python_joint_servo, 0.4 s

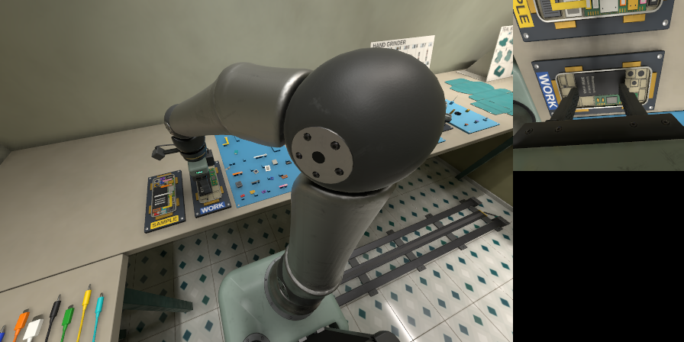R joints -9 2 18 118 -1 60 -63, 381 170 36, 0 0 -100, 100 0 0, 63. Torso joints 330. Camera 6 124 485, 61 -22 -76, -33 -94 0
arm.servo_j([-0.158, 0.035, 0.310, 2.059, -0.010, 1.051, -1.103])
arm.gripper.move(0.063)
torso.move(0.330)

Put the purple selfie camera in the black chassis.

arm.servo_j([-0.079, -0.130, 0.213, 2.203, 0.034, 1.066, -1.363])
arm.gripper.move(0.030)
